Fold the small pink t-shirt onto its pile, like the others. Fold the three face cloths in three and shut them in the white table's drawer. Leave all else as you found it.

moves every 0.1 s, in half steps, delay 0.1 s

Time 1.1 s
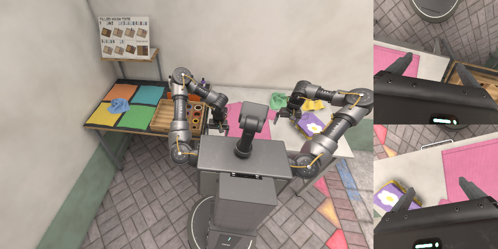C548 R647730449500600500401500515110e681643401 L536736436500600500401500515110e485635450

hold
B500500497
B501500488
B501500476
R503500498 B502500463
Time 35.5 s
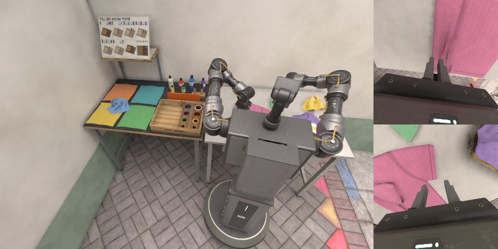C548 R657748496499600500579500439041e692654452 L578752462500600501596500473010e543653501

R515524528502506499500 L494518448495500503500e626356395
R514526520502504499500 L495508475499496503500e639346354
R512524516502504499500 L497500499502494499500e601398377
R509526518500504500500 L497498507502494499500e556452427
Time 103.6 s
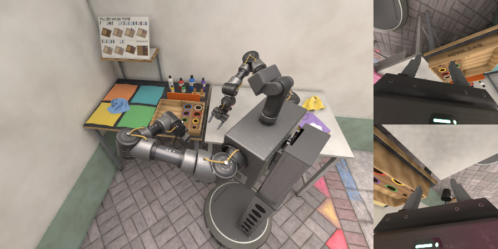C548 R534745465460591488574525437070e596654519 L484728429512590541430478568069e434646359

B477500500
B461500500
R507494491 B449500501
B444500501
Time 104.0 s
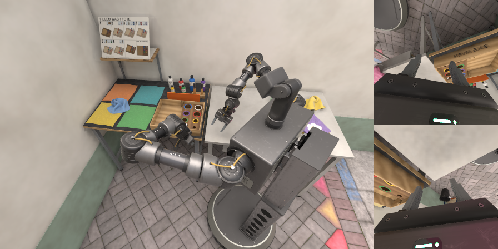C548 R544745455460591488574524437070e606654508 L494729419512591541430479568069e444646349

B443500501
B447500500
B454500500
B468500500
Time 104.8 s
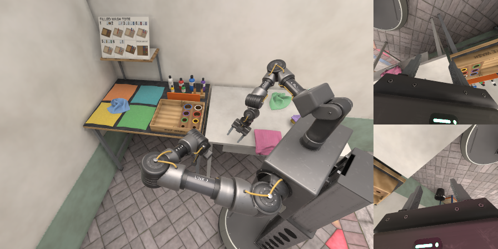C548 R563745436460591488573524436070e626654489 L512729400512590541431478569069e462646331

R504498500 B499500466
B498500458
R504498500 L504498500 B498500449
B498500442
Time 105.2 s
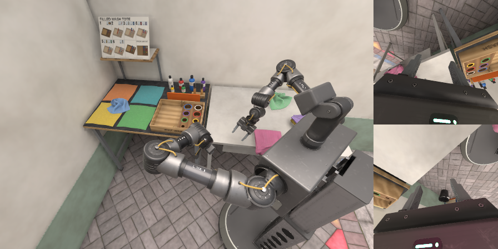C548 R576744440458591493565525428070e644654486 L522728411517590539439478576069e463646349

L499500503500502500500 B497500434
L501500502 B497500429
B497500423
R503500498 B496500421
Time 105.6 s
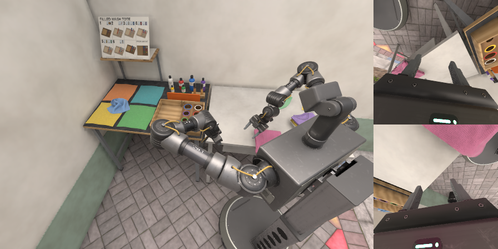C548 R598744445458591502549525416070e674654475 L539728427525590535457478588069e469646378

R502500499500502500500 B496500418
L500500500 B496500417
B497500417
R500500500 B496500419
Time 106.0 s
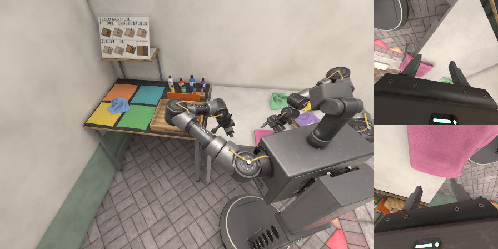C548 R625745444460591512527524407070e706654455 L563728441533590528479478595069e483646410

B496500423
B497500427
B497500433
B497500441
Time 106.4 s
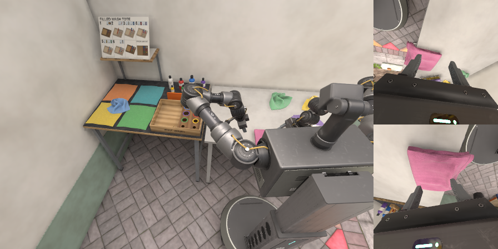C548 R648745437463591521506525403070e729654431 L587728448538590520500478598069e502646435

R498500501 B497500447
B498500457
L497500499 B499500466
B499500477
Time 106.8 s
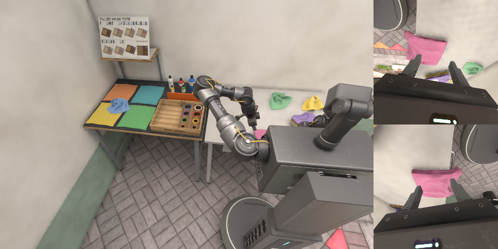C548 R661745431466591525493525403070e741654414 L602728450540590515513478597069e516646448

R497500502500498500500 L496500500 B499500487
L496500500500498500500
hold
hold
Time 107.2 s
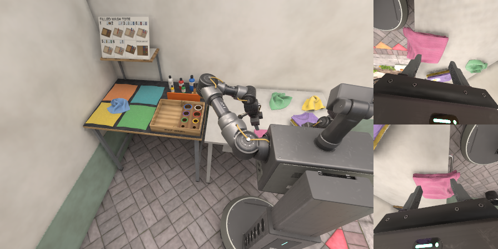C548 R663745430466591526492525403070e743654411 L604728450540590514515478596069e519646450

hold
hold
R500500500503500501500 L500502500503500498500
R498500501507500500500 L500506500507502496503
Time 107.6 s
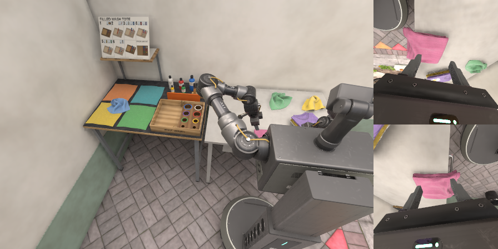C548 R663745430466590527492525404070e743654411 L604729450541590515515477596069e518647450

R498502504514500501500 L500512500513502495500
R497504507520502502503 L500516500519504493500
R497504507525502503500 L502520499524504490500
R495504508530500503500 L503524501530506487500
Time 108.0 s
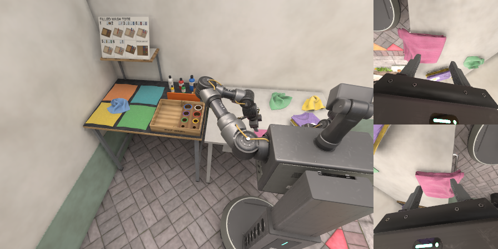C548 R662745431465586538491538408073e745660409 L604732450545585525515465592072e516652450

R493504509534500503500 L503528501533506485500
R492506510535502505500 L503526501533506485503
R492506507534502506500 L503526498534506487500
R495506503533500504503e548638397 L505524497532506488504
